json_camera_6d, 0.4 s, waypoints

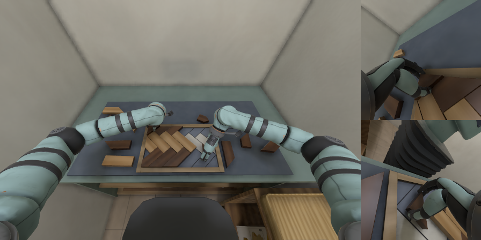R 129 160 566, 0 63 78, -65 59 -48, 50, tips 13 7 105, 20 69 105, 5 71 106. L -157 40 652, 1 68 73, 72 50 -48, 32, tips 12 -16 104, 20 -61 105, 4 -61 105. Base. Head 0 45. Camera 572, 0 -63 -77
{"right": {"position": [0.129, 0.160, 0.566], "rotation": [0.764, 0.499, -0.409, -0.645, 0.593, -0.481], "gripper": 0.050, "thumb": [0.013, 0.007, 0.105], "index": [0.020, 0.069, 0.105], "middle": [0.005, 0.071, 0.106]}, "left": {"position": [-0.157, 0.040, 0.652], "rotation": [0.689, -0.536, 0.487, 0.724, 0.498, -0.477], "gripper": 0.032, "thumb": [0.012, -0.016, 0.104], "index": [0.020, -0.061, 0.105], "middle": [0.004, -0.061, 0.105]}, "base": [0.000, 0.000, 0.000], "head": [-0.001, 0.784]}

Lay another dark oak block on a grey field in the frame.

{"right": {"position": [0.129, 0.160, 0.566], "rotation": [0.764, 0.496, -0.412, -0.645, 0.590, -0.485], "gripper": 0.028, "thumb": [0.013, 0.033, 0.101], "index": [0.019, 0.056, 0.104], "middle": [0.005, 0.055, 0.102]}, "left": {"position": [-0.161, 0.042, 0.656], "rotation": [0.697, -0.567, 0.440, 0.701, 0.405, -0.587], "gripper": 0.018, "thumb": [0.013, -0.038, 0.099], "index": [0.018, -0.050, 0.102], "middle": [0.005, -0.050, 0.102]}, "base": [0.000, 0.000, 0.000], "head": [-0.006, 0.772]}
